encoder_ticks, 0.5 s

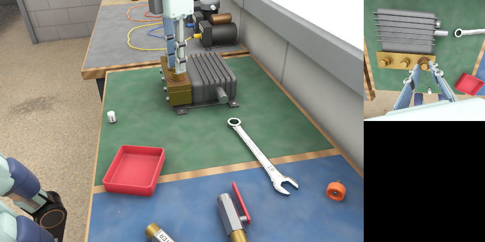R joints -26 45 -50 102 42 54 141, 521 -86 976, 0 0 -100, -4 -100 0, 30. Torso joints 430. Base. Camera 200 -681 1275, 39 71 -58, 86 -51 -6
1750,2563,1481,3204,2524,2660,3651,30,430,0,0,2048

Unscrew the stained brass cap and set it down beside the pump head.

1749,2563,1481,3204,2524,2660,3650,0,430,0,0,2048
